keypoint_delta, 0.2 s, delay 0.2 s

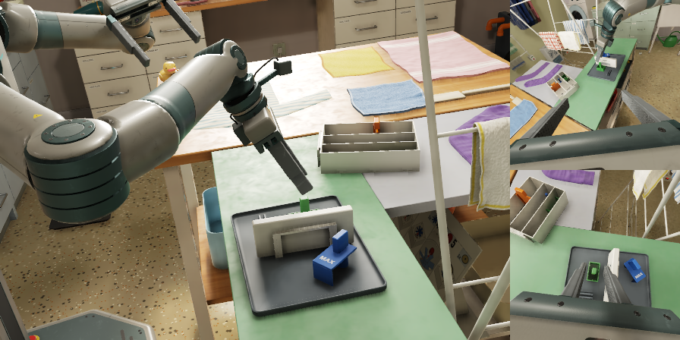R 25 511 878, 44 90 5, 12 0 -99, 42. L -227 337 1212, 56 62 -55, -75 10 -66, 128. Camera 627, -6 48 87, 99 11 0

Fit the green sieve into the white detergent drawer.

R500530500 L500500500500500500500500500
